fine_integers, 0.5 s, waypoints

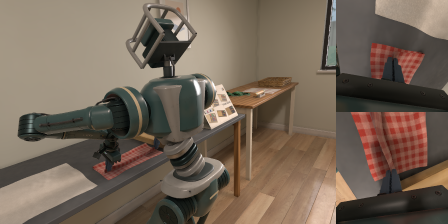R 321 -156 834, 37 1 -93, 93 0 37, 2. L 324 158 835, 37 1 -93, 93 1 37, 2. Base. Camera -569 630 1336, 68 -69 -25, -73 -68 -8
32074,-15637,83386,20148,20261,3944,199,32390,15801,83503,20054,20218,3962,196,0,0,0

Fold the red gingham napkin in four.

31792,-15628,82986,20121,20232,3986,1699,32108,15810,83103,20048,20202,4001,1696,-32,-9,2
